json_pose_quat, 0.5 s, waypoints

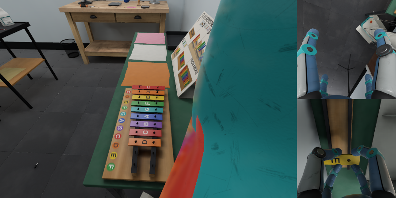R 46 -778 81, 0 -1 -100, 95 -31 1, 31, tips 0 -22 122, 22 0 121, 0 22 121, -22 0 121. L 485 271 507, -1 -1 -100, 0 -100 1, 126, tips 0 73 123, 73 0 123, 0 -73 123, -73 0 123. Base. Head -60 45. Camera 116 -71 425, 35 -61 -71, -87 -50 0
{"right": {"position": [0.046, -0.778, 0.081], "rotation": [0.005, 0.809, 0.588, -0.002], "gripper": 0.031, "thumb": [0.000, -0.022, 0.122], "index": [0.022, 0.000, 0.121], "middle": [0.000, 0.022, 0.121], "ring": [-0.022, 0.000, 0.121]}, "left": {"position": [0.485, 0.271, 0.507], "rotation": [0.004, 1.000, 0.001, -0.003], "gripper": 0.126, "thumb": [0.000, 0.073, 0.123], "index": [0.073, 0.000, 0.123], "middle": [0.000, -0.073, 0.123], "ring": [-0.073, 0.000, 0.123]}, "base": [0.000, 0.000, 0.000], "head": [-1.047, 0.784]}

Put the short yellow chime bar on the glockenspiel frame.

{"right": {"position": [-0.017, -0.603, 0.065], "rotation": [0.006, 0.806, 0.591, -0.003], "gripper": 0.016, "thumb": [0.000, -0.005, 0.113], "index": [0.000, -0.003, 0.110], "middle": [-0.003, 0.000, 0.110], "ring": [0.002, -0.003, 0.108]}, "left": {"position": [0.485, 0.271, 0.509]}, "head": [-1.047, 0.783]}
